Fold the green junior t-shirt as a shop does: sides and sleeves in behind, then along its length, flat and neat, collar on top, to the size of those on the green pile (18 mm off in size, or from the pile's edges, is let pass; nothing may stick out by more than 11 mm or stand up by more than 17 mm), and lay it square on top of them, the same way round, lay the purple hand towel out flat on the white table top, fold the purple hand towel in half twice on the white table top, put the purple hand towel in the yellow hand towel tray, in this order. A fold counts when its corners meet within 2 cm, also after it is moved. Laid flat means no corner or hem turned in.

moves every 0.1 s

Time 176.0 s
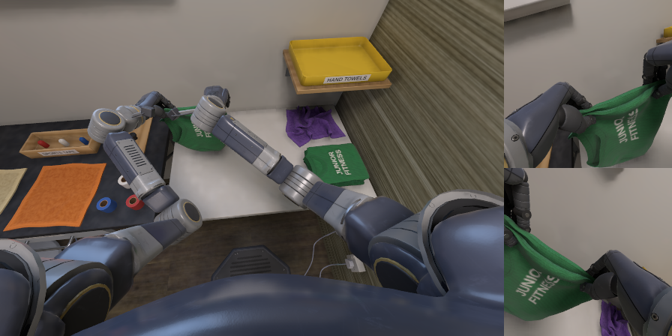C560 R468616381501592539490461592001t515536625i522554627m502551627r487548622l472549610e533609301 L429616377538584540510539408002t515465625i521447626m501448626r487453621l473451609e453619281 E494560

R503519476 L503519476
R503520475501500500500 L503520475501500500500
R503520475 L503520475
R504521476501500500500 L503521476501500500500
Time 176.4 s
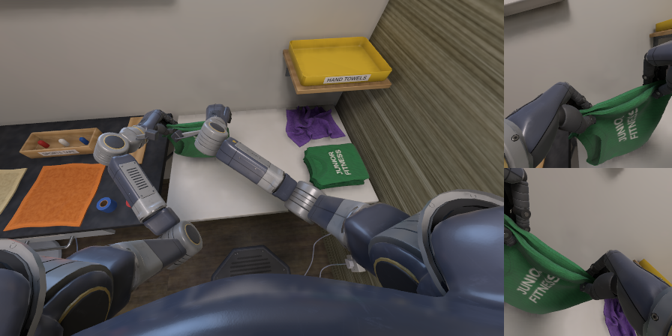C560 R469625371501591541491460591001t515536625i522554627m502551627r487548622l472549610e537616293 L430625367538583541510540409002t515465625i521447626m501448626r487453621l473451609e453625268 E494560

R503521477 L504521477
R503522477501500500500 L503522477501500500500
R503522476 L503522477502500501500
R503522476501500501500e511510483 L503522477
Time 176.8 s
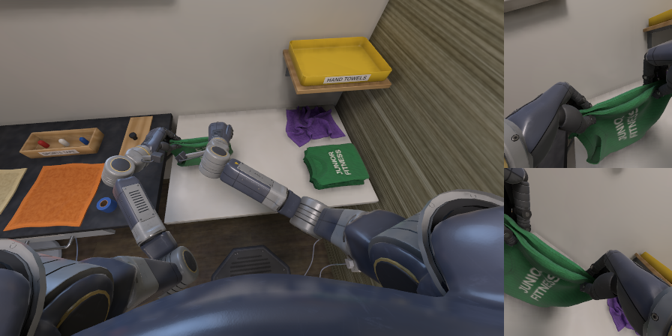C560 R470635361501591542490458590001t515536625i522554627m502551627r487548622l472549610e541622284 L431635357537582542509542410002t515465625i521447626m501448626r487453621l473451609e452629252 E494560

R503522477502500501500 L503522476501500500500
R503522477 L503522476501500500500
R503521477501500500500 L503521477502500500500
R503521477502501500500 L504521477
